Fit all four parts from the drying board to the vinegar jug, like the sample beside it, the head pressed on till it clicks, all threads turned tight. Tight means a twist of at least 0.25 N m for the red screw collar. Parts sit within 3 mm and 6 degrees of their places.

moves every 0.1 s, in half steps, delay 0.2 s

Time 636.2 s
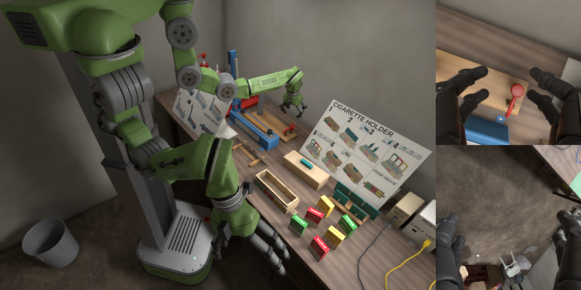C543 R511629305530591470584460464126t518426647i518574647m482574647r482426647e449618368 L596688509523594526578498438055t518536646i518464647m482464647r482536647e505629481

L504516492
hold
L496498501
hold
L498504501t500496500i500505500m500504500r500495500
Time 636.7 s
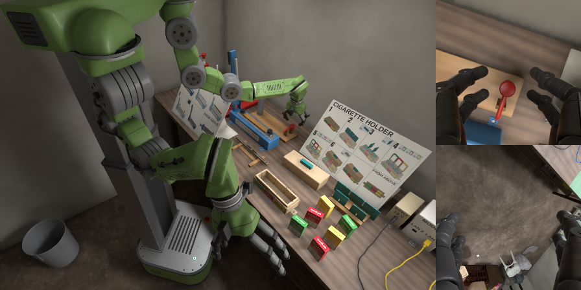C543 R511629305530590470584460464126t518426647i518574647m482574647r482426647e448618368 L598693507522594527577500436055t518536646i518464647m482464647r482536647e507629480

L500520503t500495500m500505500
L498532504i500505500m500505500r500495500
L497532503i500504499r500496499
L496524501t500494499i500509498m500509498r500491498
L497512500t500499500i500501500m500501500r500499500
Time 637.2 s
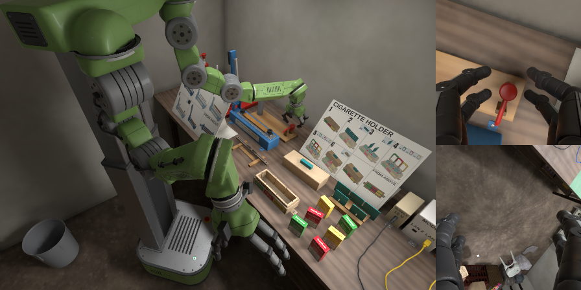C543 R511629305530591470584460464126t518426647i518574647m482574647r482426647e449618368 L598699507522594526577500436045t518531646i518470647m482469647r482531647e508630480

Li500498501
Li500496501m500497501
hold
Lr500501500
hold
L498498501
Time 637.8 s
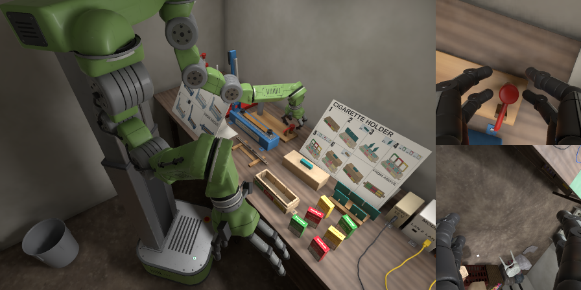C543 R511629305530591470584460464126t518426647i518574647m482574647r482426647e448618368 L597701507522594526577500436044t518530646i518470647m482470647r482530647e508630480

L500498503
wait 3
Lt500496500i500505500m500505500r500496500
Lt500491500i500510500m500510500r500490500
L497498500t500498500i500504499m500504499r500496499
Lt500491498i500514496m500513496r500486496
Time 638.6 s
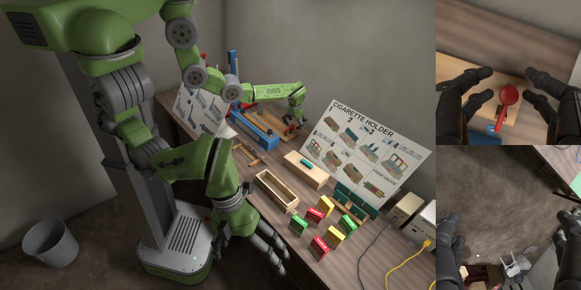C543 R511629305530591470584460464126t518426647i518574647m482574647r482426647e448618368 L598701507522594526577500436035t518526646i518474647m482474647r482526647e508630480

Lt500497500i500503500m500503500r500497500
Lt500497501i500502501m500499501r500501501
Lt500499500i500502500m500504499r500496499
Lt500490496i500516494m500517494r500483494
Lt500482491i500526487m500528487r500472487
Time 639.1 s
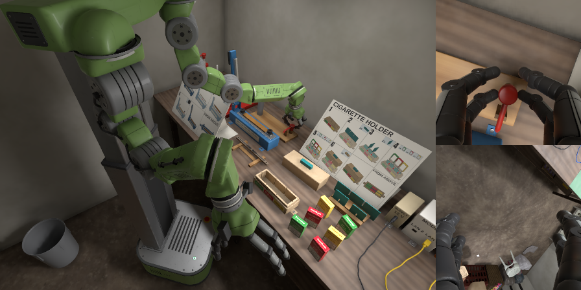C543 R511629305530591470584460464126t518426647i518574647m482574647r482426647e448618368 L598701507522594526577500436022t519520646i518482646m482479646r482521646e508630480

Lt500485493i500521489r500473488
L495486504500502500500t500509504i500485506m500500501r500500501
L490456510502506499500t500510506m500499502r500500502
L480432527502510496500
L467426551502512496500m500501501
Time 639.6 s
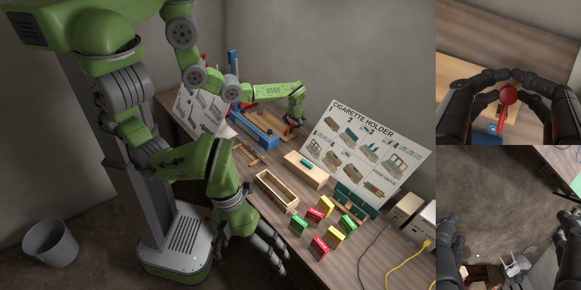C543 R511629305530591470584460464126t518426647i518574647m482574647r482426647e448618368 L597697508523594526576500435013t518516645i518487644m482480646r482521647e506630480

L456430570505514496500t500501500i500498501m500502500r500497500
L451434579507514496500m500503500
L450438580509514498500r500497499
L451438582509514498500m500503499r500497499
L451440582509512498500
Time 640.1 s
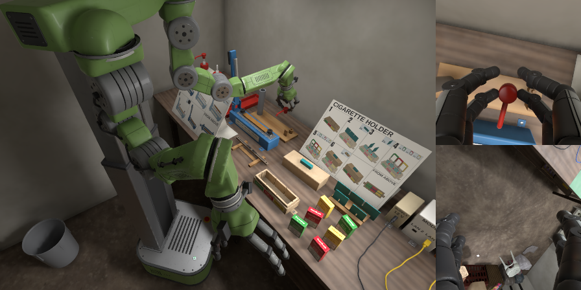C543 R511629305530590470584460464126t518426647i518574647m482574647r482426647e449618368 L586678526530591527567500426022t519519647i518481647m482479648r482521648e495630484

L449440583509512498500m500504499r500497499
L448442582509510498500m500504498r500496498
L447442580510508500500
L446442579508506501500m500504498
L446440579508506501500
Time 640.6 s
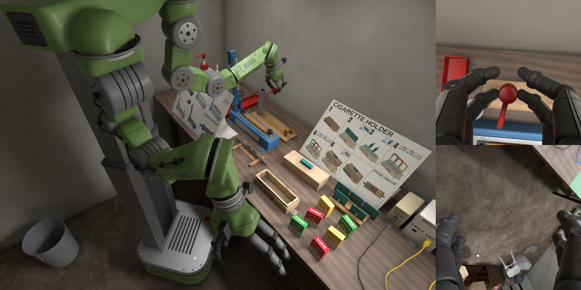C543 R511629305530591470584460464126t518426647i518574647m482574647r482426647e449618368 L573663547536588531559504419022t519519647i518481647m482480647r482520647e488628489

L446440579507504502500m500505499
L444442577507502502500r500495499
L444442577507500502500
L440442575507496505500
L438442572505494506500r500494498
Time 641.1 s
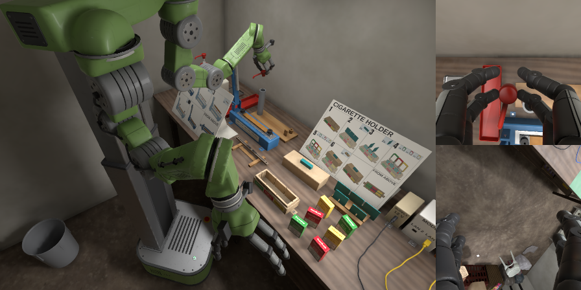C543 R511629305530591470584460464126t518426647i518574647m482574647r482426647e449618368 L559647569536587535556510418022t519519647i518481647m482480647r482520647e486623497

L432446572504494505500m500505499
L423454566501492504500
L413464558497490505500m500506498
L404476551494486505500
L398492540491486505500m500507498r500494498
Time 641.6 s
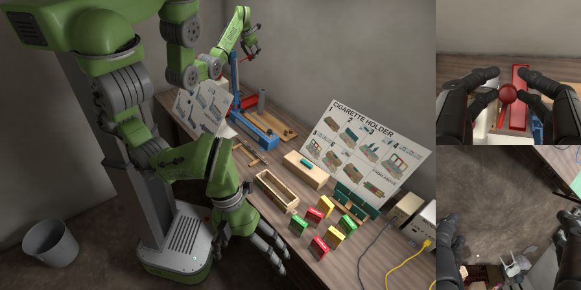C543 R511629305530591470584460464126t518426647i518574647m482574647r482426647e449618368 L540635587530588538560513421022t519519647i518481647m482480647r482520647e484615506

L394506528488484505500
L392516519484484503500
L394524513484484503500
L395530508484484503500m500507498
L409534505484484503500r500493498
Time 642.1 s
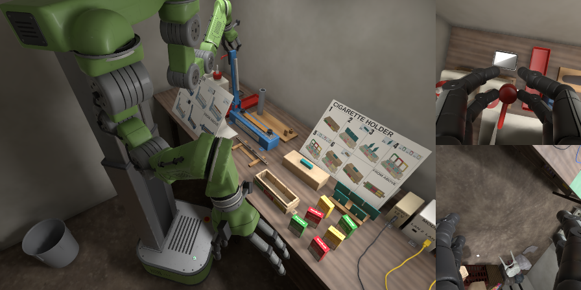C543 R511629305530590470584460464126t518426647i518574647m482574647r482426647e449618368 L512637594523592531570506429022t519519647i518481647m482480647r482520647e476613510

L434530505486486501500
L459524503490490500500
L480514501m500508498
hold
hold
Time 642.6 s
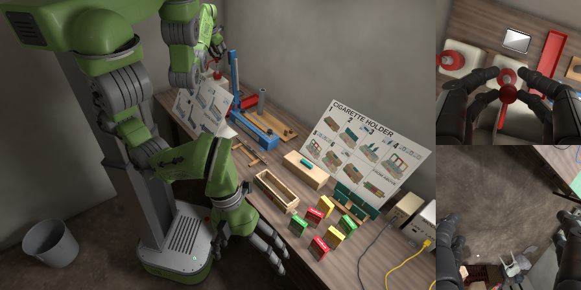C543 R511629305530590470584460464126t518426647i518574647m482574647r482426647e449618368 L496644596520595523577499437022t519519647i518481647m482480647r482520647e471614511

hold
Lr500492498
Lt500498500i500502500m500506498r500495499
L503500503500504500500t500496499i500507498m500508498r500492498
L506502508500510500500t500488496i500518493m500519493r500481493
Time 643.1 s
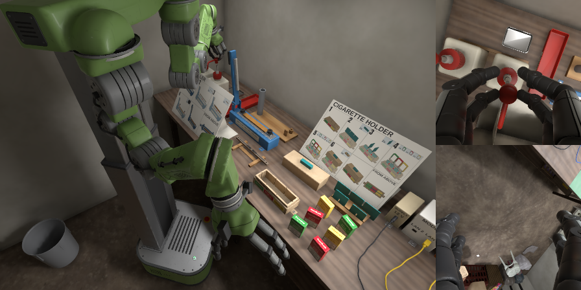C543 R511629305530590470584460464126t518426647i518574647m482574647r482426647e449618368 L497644595519595523577500437022t519519647i518481647m482480647r482520647e471614511

L508508506500512500500t500482491i500526487m500529486r500471486
L507512505500510500500t500486493i500520490m500528487r500472487
L501512502t500508504i500487506m500502500r500497500
Lt500509504m500503500r500496500
L499498498i500488505
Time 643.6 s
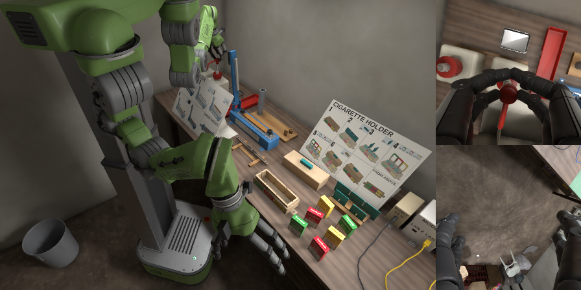C543 R511629305530590470584460464126t518426647i518574647m482574647r482426647e449618368 L498647597521595521572500431000t518509643i518495642m482481647r482520647e471613513

Lt500503501r500494499
Lm500506499r500493498
hold
L497500500m500507498r500492498
L496504498m500508498
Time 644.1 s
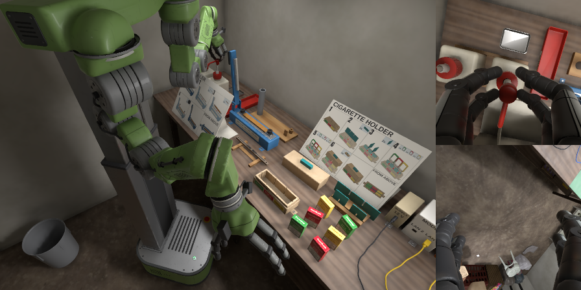C543 R511629305530590470584460464126t518426647i518574647m482574647r482426647e449618368 L499647597521595522572500431016t519516646i518484647m482480648r482520648e472614513

L497508497m500509498r500491498
L499510498
L499508498m500510497r500490497
Lr500489496
Lm500511496
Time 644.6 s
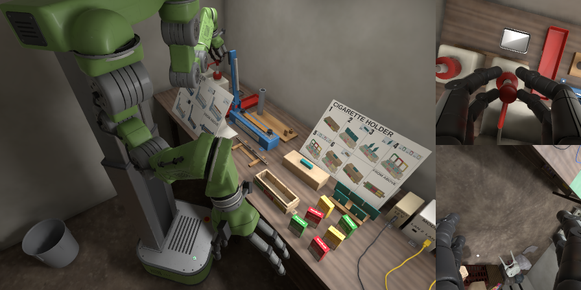C543 R511629305530590470584460464126t518426647i518574647m482574647r482426647e449618368 L498649597521595522572500431017t519516646i518484647m482480648r482520648e471614513

Lr500488496
Lm500512496
Lr500487496
Lm500513496r500487495
L497500500r500486495
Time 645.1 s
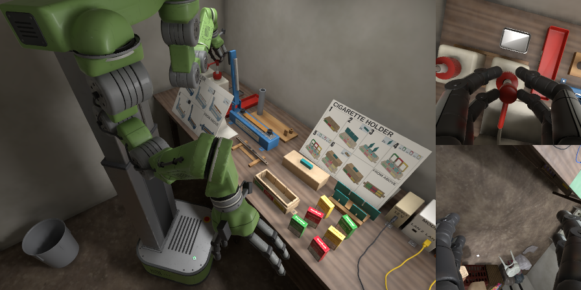C543 R511629305530590470584460464126t518426647i518574647m482574647r482426647e449618368 L498649597521595522572500431017t519516646i518484647m482481647r482520647e471615512

hold
L498500501m500514495r500485495
hold
L496498501m500515495r500484494
L494498499
